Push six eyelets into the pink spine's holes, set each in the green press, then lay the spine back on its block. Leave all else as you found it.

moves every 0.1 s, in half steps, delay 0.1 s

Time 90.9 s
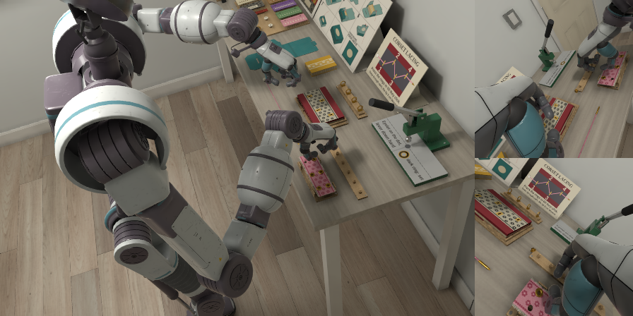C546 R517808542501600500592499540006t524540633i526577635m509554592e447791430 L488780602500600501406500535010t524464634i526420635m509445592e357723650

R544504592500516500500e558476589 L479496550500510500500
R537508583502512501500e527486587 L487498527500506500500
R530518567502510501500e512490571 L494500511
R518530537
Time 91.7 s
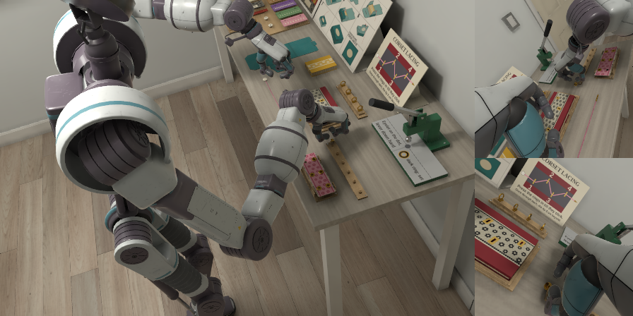C546 R526814561500600500595500530006t524539633i527577635m508554593e455788449 L485779608500600500408500540010t524464634i526420635m509445592e354714653

hold
hold
R500502500
R501508503
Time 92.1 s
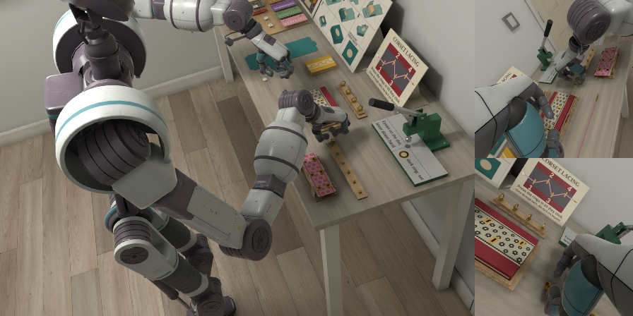C546 R526815561501600500595500530006t524539633i527577635m508554593e455788449 L485779609500600500408500540010t524464634i526420635m509445592e354714653

R502514507
R503518510
R503518508
R503516503
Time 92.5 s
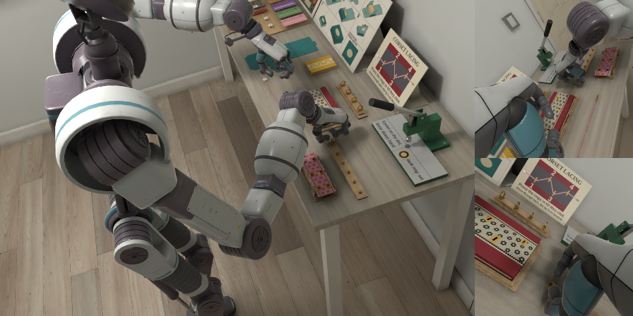C546 R527818562500600500595500530006t524539633i527577635m508554593e455788450 L485779609500600500408500540010t524464634i526420635m509445592e354715653

R500512500
R498508499
hold
hold
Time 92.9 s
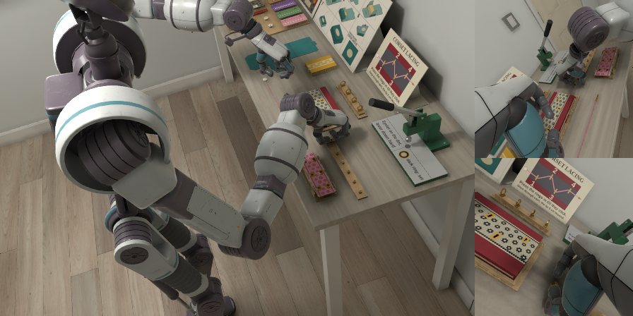C546 R527820562500600500595500530006t524539633i527577635m508554593e454788450 L485779608500600500408500540010t524464634i526420635m509445592e354715653

Rt500503500i500498500
Rt500506500i500495500
hold
Rt500504500i501495500
Ri501495500
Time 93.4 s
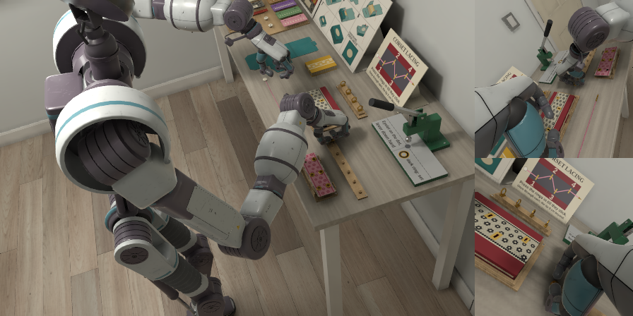C546 R527820562500600500595500530000t524545633i527573635m508554593e454788450 L485779609500600500408500540010t524464634i526420635m509445592e354715653

Rt500503500i501495500
Rt500499500i500499500
Rt500501498i500498498m500500499
Rt500502498i500497498m500499496
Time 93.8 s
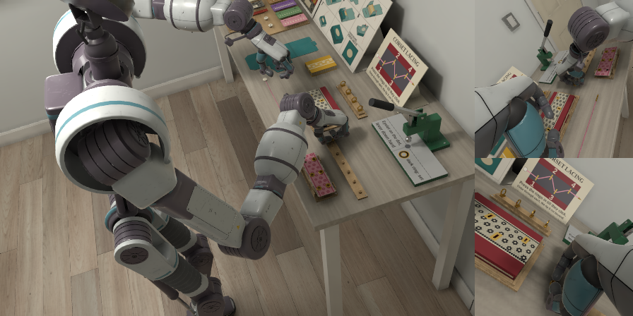C546 R527820563500600500595500530000t524545634i527570636m508554593e454788450 L485779609500600500408500540010t524464634i526420635m509445592e354715652

R500500500
Rt500502499i500498499m500500496
Rt500503499m500500496
Rm500500496
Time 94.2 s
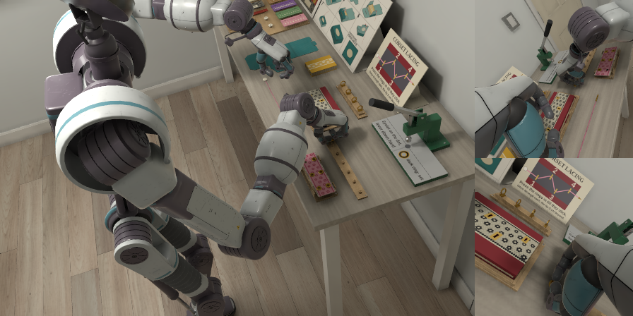C546 R527820562500600500595500530000t524546632i527569635m508554588e454788450 L485779608500600500408500540010t524464634i526420635m509445592e354715652

R500498500m500500496
R500484500m500500496
R502466501i501497499m500501497
R504448501498500499500
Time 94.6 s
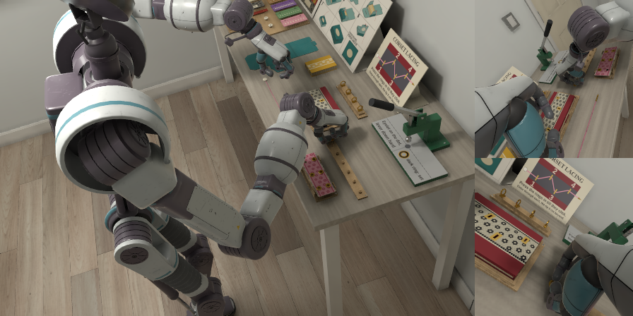C546 R527817563501600500595499530000t524546632i527569635m508554583e455788450 L485779609500600500408500540010t524464634i526420635m509445592e354714653

R504444500493498497500m500502499e528484511
R513462499481496493500t501502500
R521486495473494487500i500499500
R520500497475494488500
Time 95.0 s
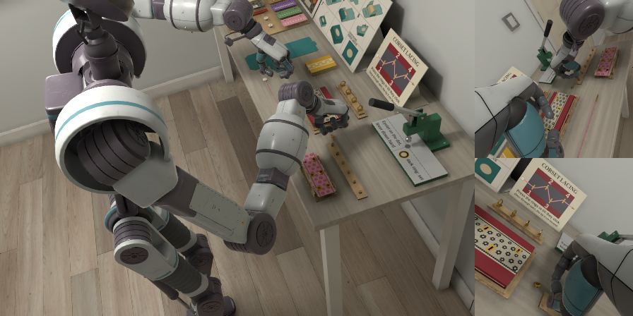C546 R529808562505600491595498532000t524549632i528566634m508556581e461784453 L485779608500600500408500540010t524464634i526420635m509445592e354715652

R511500500487496495500i500498500
Rt500502500
hold
hold
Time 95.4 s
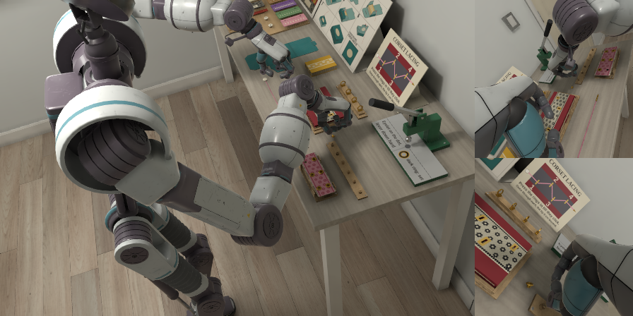C546 R531808561509598483594498534000t525549632i528566635m508556581e463782455 L485779609500600500408500540010t524464634i526420635m509445592e354715652

Rt500497500i499503500m500499503
R502500501t500491500i499510500m500500507
Rt500488501i498513500m500499506
Ri499511501m500500503
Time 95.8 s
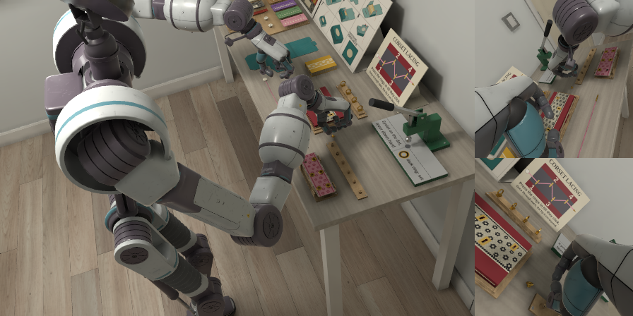C546 R531808561509598483594498534000t524544633i527572635m508555586e463782455 L485779609500600500408500540010t524464634i526420635m509445592e354715652

Rm500499506
Rt500498500
Rm500500504
hold
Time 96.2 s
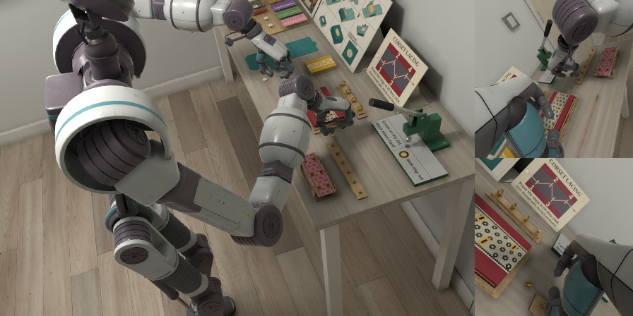C546 R531808561509598483594498534010t524536633i526580636m508554593e463782455 L485779608500600500408500540010t524464634i526420635m509445592e354715652

hold
hold
R496500505505492504500
R492502510511484506500
R489504511515478510500
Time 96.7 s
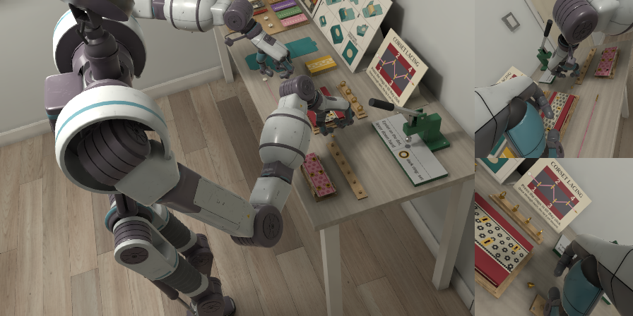C546 R530808563507599487592498539011t524536633i526580636m508554593e463783453 L485779609500600500408500540010t524464634i526420635m509445592e354715652

R489506513518474513500
R491516512517476511500
R492530510514482509500
R496538505
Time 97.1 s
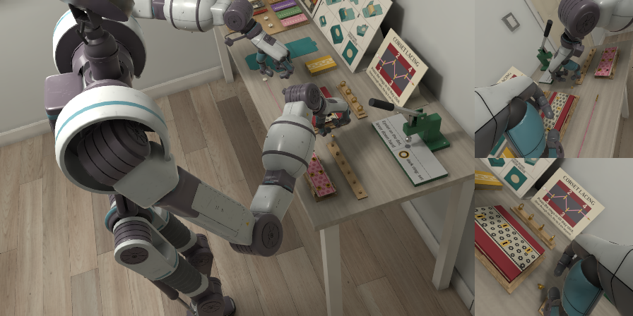C546 R528812566501600498584500554011t524536633i526581636m508554593e462784448 L485779608500600500408500540010t524464634i526420635m509445592e354715652

R499538502
R500524500
R498510499
hold
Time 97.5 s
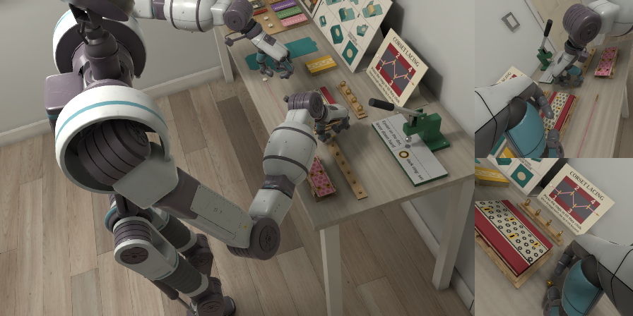C546 R528817566500600499584500555011t524536633i526581636m508554593e461785447 L485779609500600500408500540010t524464634i526420635m509445592e354715652

hold
R502502501
R504508506
R505516510
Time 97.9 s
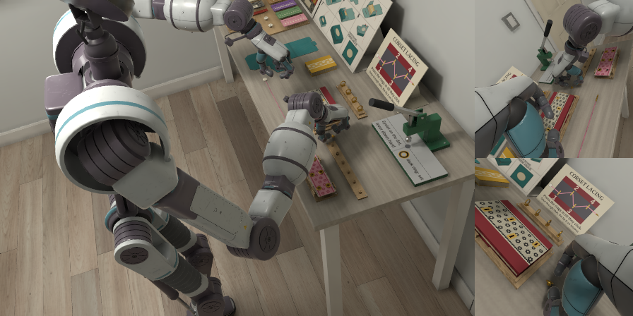C546 R528818566500600499584500555011t524536633i526581636m508554593e461785447 L485779608500600500408500540010t524464634i526420635m509445592e354715652

R503518510
R500518504
R500514500
R500512500
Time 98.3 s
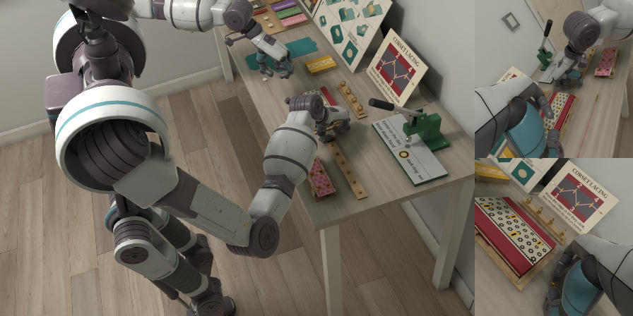C546 R528821567500600499584501555011t524536633i526581636m508554593e460785448 L485779609500600500408500540010t524464634i526420635m509445592e354715652

R500510500
R500510500
R498508499500498500500
Ri499500501
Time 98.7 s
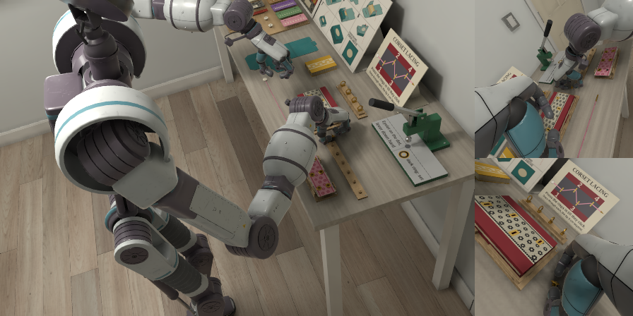C546 R529822567500600500584500555010t524536633i526580635m508554593e460785448 L485779608500600500408500540010t524464634i526420635m509445592e354715652

R498504499i499500501
Rt500502500
Rt500505500i500496501
R501502498
Ri501496501
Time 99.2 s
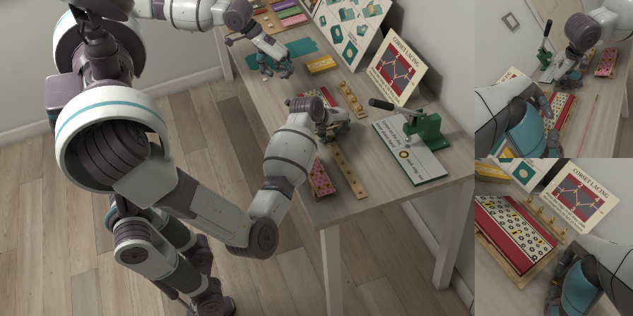C546 R529822568500600500583500555008t524538633i526579635m508554593e460785448 L485779608500600500408500540010t524464634i526420635m509445592e354715652

Rt500502500i501495500
R500502500t500502500
Rt500503500i500495500
Rt500504500i500496501
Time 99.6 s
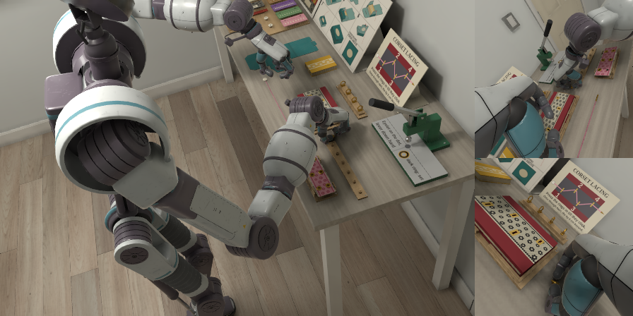C546 R529822567500600500583500555001t524542633i527573635m508554593e460785448 L485779608500600500408500540010t524464634i526420635m509445592e354715652

Rt499500500i500500501
Rt500501499i500499499m500500499
Rt500502498i500498498m500500496
hold
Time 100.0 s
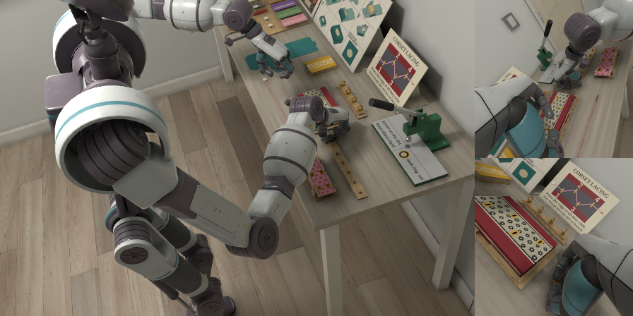C546 R529822567500600500583500555000t524543633i527572635m508554592e460785448 L485779608500600500408500540010t524464634i526420635m509445592e354715652

Rt501503499i501496499m500500496
Rm500500496
Rm500500496
R500500500500502500500m500500496
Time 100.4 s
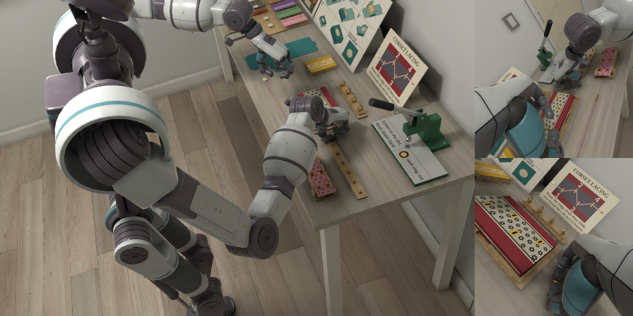C546 R529822567500600500583500555000t525544633i527571635m509554586e460785448 L485779608500600500408500540010t524464634i526420635m509445592e354715652

R504494500500504500500
R509488499500508500500i500497498m500500497
R516490498500518500500
R520496499500528500500t499502500i500497499m500501498
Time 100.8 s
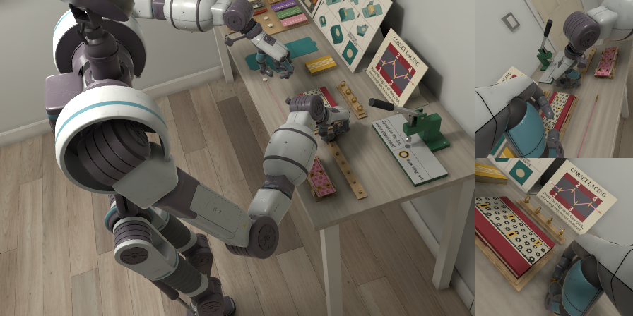C546 R530820567500600500585500552000t525545632i528570635m509555583e460785449 L485779609500600500408500540010t524464634i526420635m509445592e354715652

R524498498500534500500t499502500
R525498497500538500500
R523500496500538500500t500502499i500499500
R514502497498524499500i500499500
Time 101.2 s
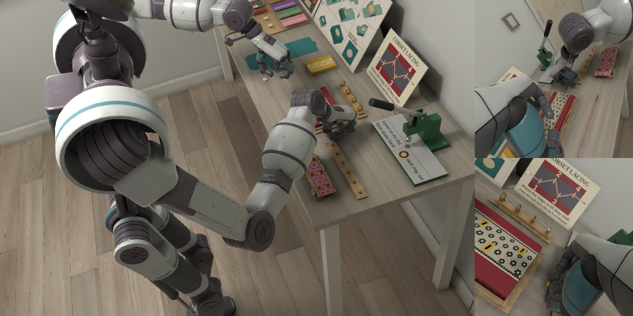C546 R535820567499600501596501528000t524547632i528567634m509555581e456786458 L485779609500600500408500540010t524464634i526420635m509445592e354715652

Rt500500501i500500501m500499512
Rt500503501i500498501
R500500500500500500500
Rt500499500i500500501
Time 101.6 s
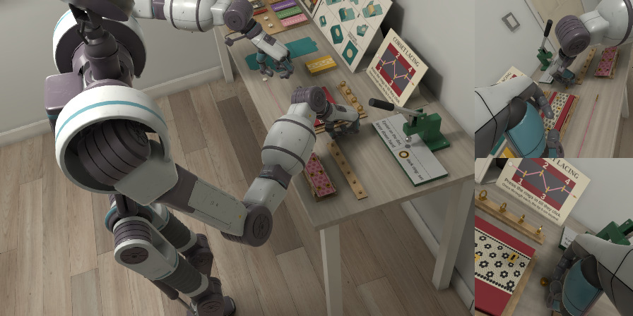C546 R536820566499600500598501521000t524548633i528566635m509554592e456785459 L485779608500600500408500540010t524464634i526420635m509445592e354715652

R500498500t500501499i500498499m500500499
R500478500t500499499i500501499m500500499 L517510489500496500500
R501450498t500494501i499508500m499500500 L538522474500490500500
R502432484504498500500t500489502i498513500m500500501e519494484 L557536457500486500500
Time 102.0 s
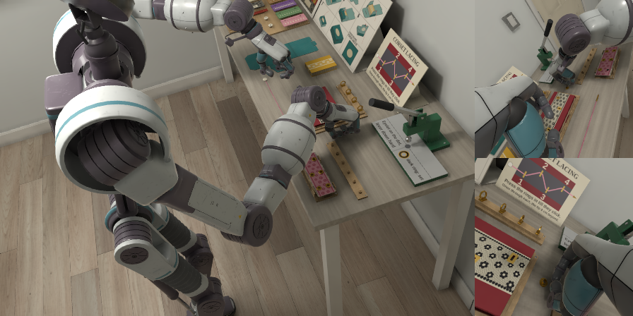C546 R536817566499600500598501521000t524548633i528567635m509554592e457785460 L487781607500600500408500538010t524464634i526420635m509445592e357722650

R503430463509498499500t500490500i498512500e536490445 L568540451500484500500
R507446432513494499500i499507500e529498408 L574544445500482500500
R508462407520492499500e504508384 L578544442503480499500
R505476393522490500500e479516374 L578548442503480499500
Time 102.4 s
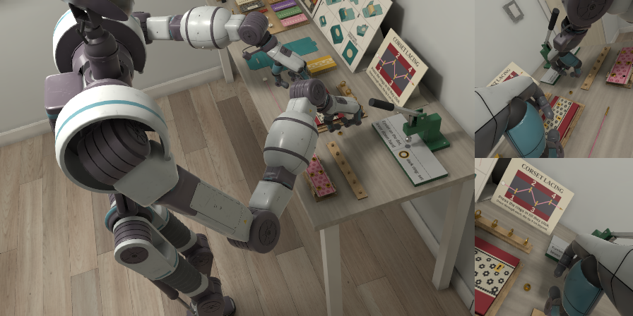C546 R537803557501600508597497524009t524537633i526580635m509554593e461785443 L502789597500600499404500526010t524464634i526420635m509445592e371745640

R508472390524490498500e459518382 L577544444503480499500
R507472391524490498500 L576546446503480499500
R507476391524490498500 L576548446501480498500
R508476390525490497500 L576546446501480498500
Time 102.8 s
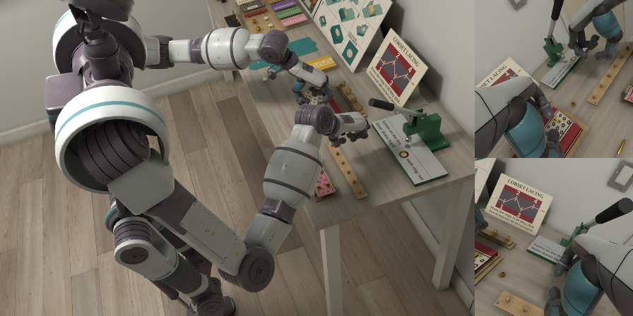C546 R538797535502597524595491530010t524537633i526580635m509554593e453787418 L518799586499600499401499512010t524464634i526420635m509445592e388761627

R508476390525490497500 L574546445503480499500
R507476391524490498500 L560552454503484499500
R509476392524490498500 L543558467503488499500
R508478396525490497500 L523554485
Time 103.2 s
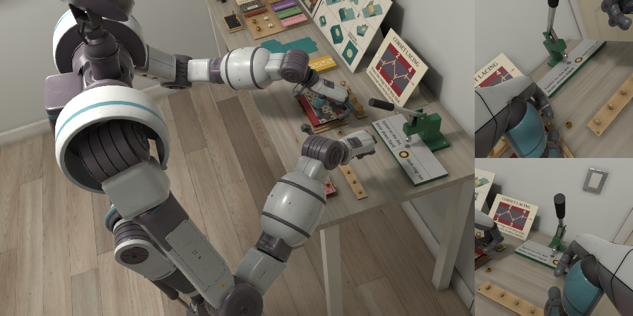C546 R540792513502591541592483534010t524537633i526580635m509554593e445782391 L532810575499600499400499499010t524464634i526420635m509445592e399771613

R506480406525490497500 L507544494
R503488430527488497500 L500526500
R501496458531486497500 L499512502
R502504479534486496500
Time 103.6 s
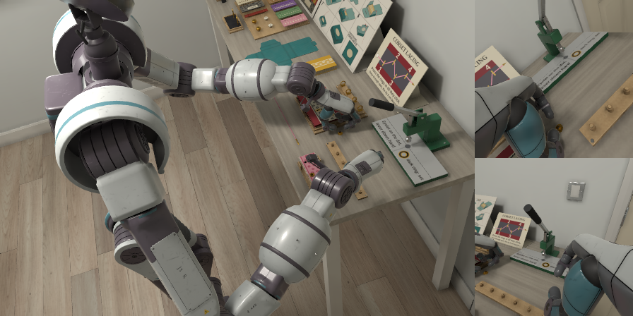C546 R541787496501582557589473538010t524537633i526580635m509554593e440773371 L534817574499600500400499498010t524464634i526420635m509445592e399773611

R502508490536486496500 L499502502
R502510494533486498500e505468464
R504508495531490497500e496492488
R503510497529490498500e479522516
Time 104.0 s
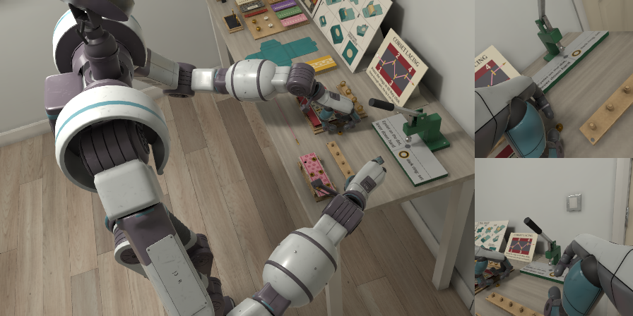C546 R541787495497567574584461539010t524537633i526580635m509554593e440767364 L534817574500600500400500498010t524464634i526420635m509445592e399773611

R503512497529488498500e459558553
R503506497534488496500e447578583
R501510498536486496500
R502508501536486495500
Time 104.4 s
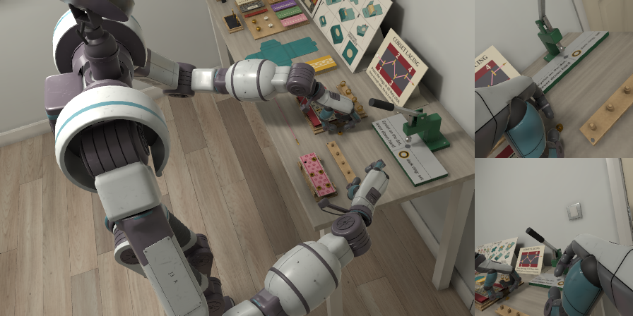C546 R541788494492549587579450535010t524537633i526580635m509554593e430780378 L534817574500600500400500498010t524464634i526420635m509445592e399773611

R504508501534486494500
R502510501534486496500
R502510501534484496500
R501510503534484496500
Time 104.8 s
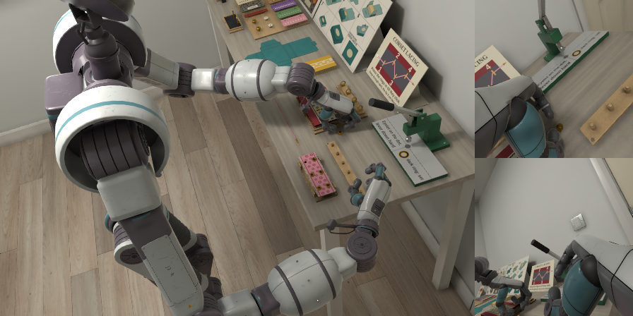C546 R542789494485526595574439528010t524537633i526580635m509554593e428790397 L534817574500600500400500498010t524464634i526420635m509445592e399773611

R501508503533486498500
R501506503529488496500
R501506503522488498500
R501504503516490498500
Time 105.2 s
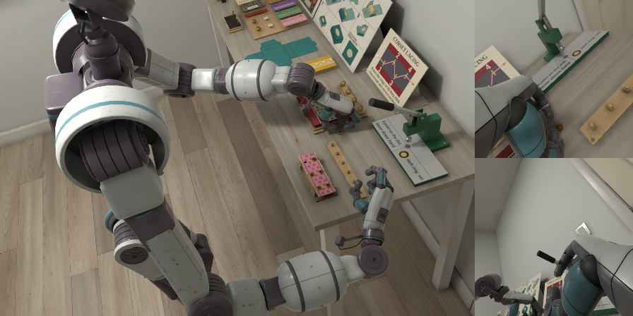C546 R542789494477504597569430519010t524537633i526580635m509554593e432793410 L534817574500600500400500498010t524464634i526420635m509445592e399773611

hold
hold
hold
hold
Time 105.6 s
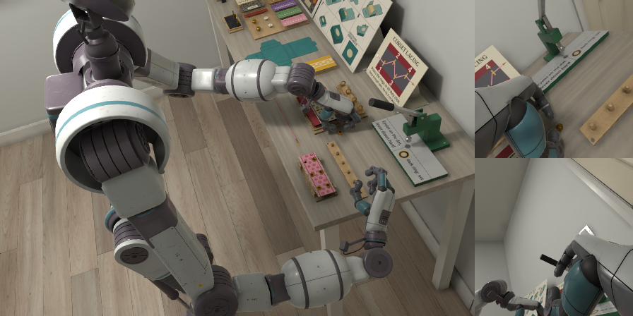C546 R542789494474500597568429518010t524537633i526580635m509554593e433793411 L534817574500600500400500498010t524464634i526420635m509445592e399773611

L502502501
L505510498
L508516497
L505518498
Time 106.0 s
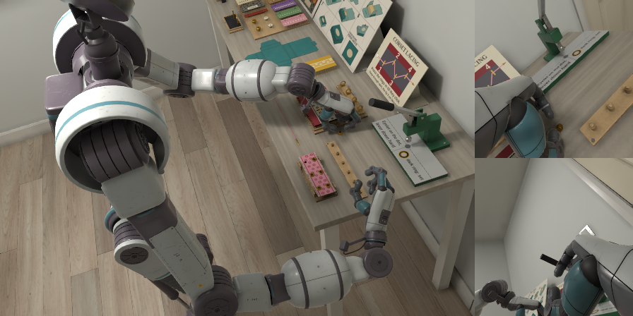C546 R542789494474500596568429518010t524537633i526580635m509554593e433793411 L535819574500600500400500498010t524464634i526420635m509445592e400774610

L503514499
L500514500
L500512500
L500510500
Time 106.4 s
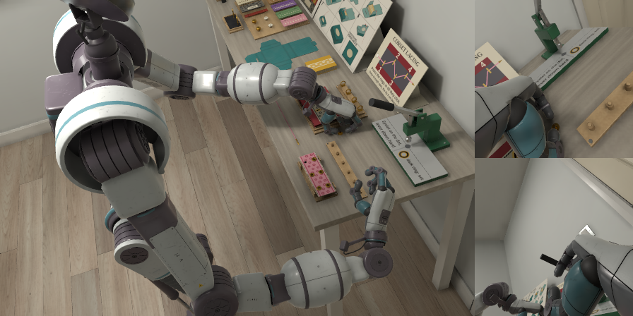C546 R542789494474500596568429519010t524537633i526580635m509554593e433793411 L535822574500600500400500498010t524464633i526421635m509445592e400774609

L498510499i499499501
L498508499
L498506499500500500500t501500500
L500504500
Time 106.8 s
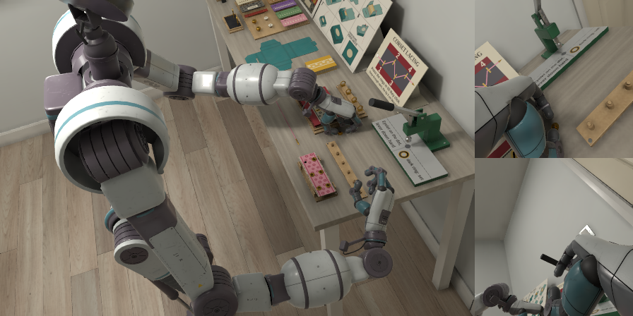C546 R541789494474500596568429519010t524537633i526580635m509554593e433793411 L535822574500600500400500498010t524464633i526421634m509445592e399774609

Lt501498500i500501501
L500502500t500496500i500504501
hold
L498502499t500496500i501504501
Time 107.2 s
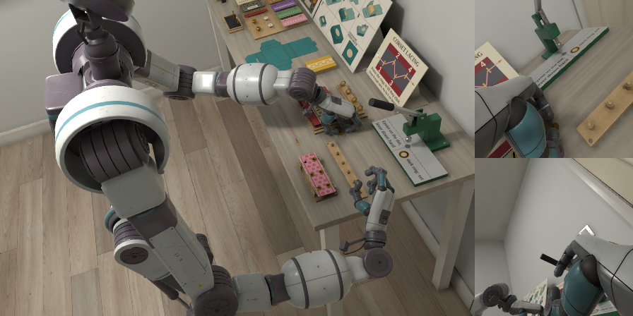C546 R541789494474500596568429519010t524537633i526580635m509554593e433793411 L535822574500600500400500498006t524461633i526423635m509445592e399775609

Li501504500
Lt500498500i501504500
Lt500497500i500504500
Lt500497500i500504501
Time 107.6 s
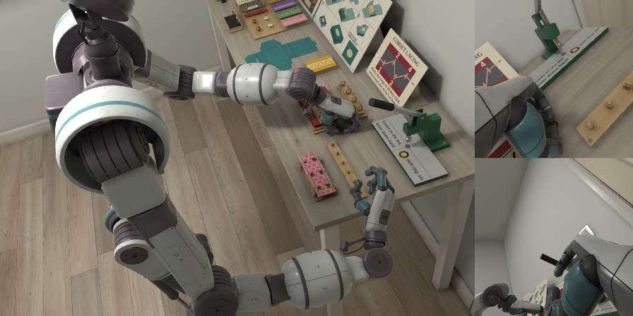C546 R541789494474500596568429519010t524537633i526580635m509554593e433793411 L535822574500600500400500498001t524458633i527428635m509445592e399775609

Lt500500499i499500500
Lt500498498i500502498m500500498
Lt501495497i501504497m500501496
hold
